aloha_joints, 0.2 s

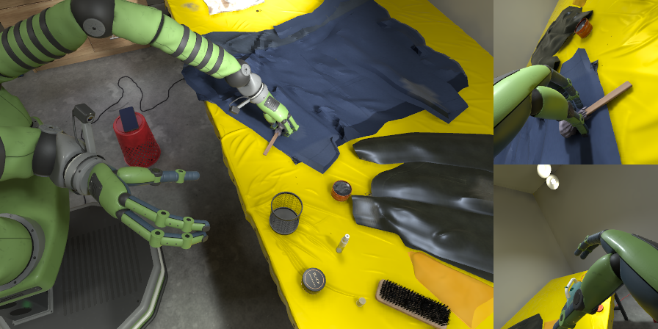R joints 11 -10 26 146 61 -81 9, 506 -372 441, 90 -28 -33, -12 -89 43, 118, tips 15 -28 141, 23 110 144, 6 110 144. L joints -24 67 -25 70 -114 -17 80, 834 30 21, 25 13 -96, -64 77 -6, 32, tips 15 -17 147, 23 -64 144, 6 -64 144. Torso joints 407. Camera 500 -628 889, 18 53 -83, 94 -33 -1
[-0.411, 1.176, -0.431, 1.221, -1.995, -0.290, 1.392, 0.27, 0.015, -0.017, 0.147, 0.023, -0.064, 0.144, 0.006, -0.064, 0.144, 0.195, -0.172, 0.446, 2.554, 1.073, -1.405, 0.150, 1.00, 0.015, -0.028, 0.141, 0.023, 0.110, 0.144, 0.006, 0.110, 0.144, 0.407]

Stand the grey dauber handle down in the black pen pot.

[-0.410, 1.177, -0.429, 1.220, -1.995, -0.289, 1.390, 0.23, 0.015, -0.021, 0.147, 0.023, -0.061, 0.145, 0.006, -0.059, 0.144, 0.195, -0.172, 0.446, 2.554, 1.073, -1.405, 0.150, 1.00, 0.015, -0.028, 0.141, 0.023, 0.110, 0.144, 0.006, 0.110, 0.144, 0.407]
